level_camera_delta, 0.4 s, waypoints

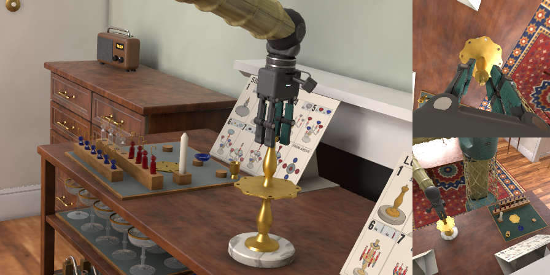R 171 377 1440, -1 100 1, -76 -1 -65, 34. Base. Camera 657, 2 26 96, 100 -7 0

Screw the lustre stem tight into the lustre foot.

R500500499501407500500 B500500500
